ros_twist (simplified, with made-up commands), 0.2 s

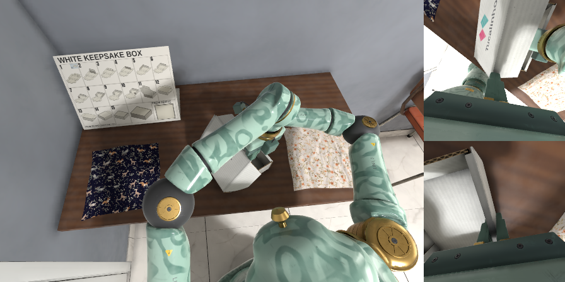R 560 -222 23, 0 0 -100, 7 -100 0, 9. L 463 -125 209, -1 13 -99, 7 -99 -13, 0. Base. Camera 270 90 764, 45 -21 -87, -46 -89 -2

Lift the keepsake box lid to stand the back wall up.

right_twist: {linear: {x: 0.000, y: 0.000, z: 0.000}, angular: {x: 0.00, y: 0.00, z: 0.00}}
right_gripper: {position: 0.006}
left_twist: {linear: {x: 0.001, y: -0.017, z: -0.030}, angular: {x: 0.07, y: 0.00, z: 0.01}}
left_gripper: {position: 0.000}
cmd_vel: {linear: {x: 0.000, y: 0.000}, angular: {z: 0.00}}
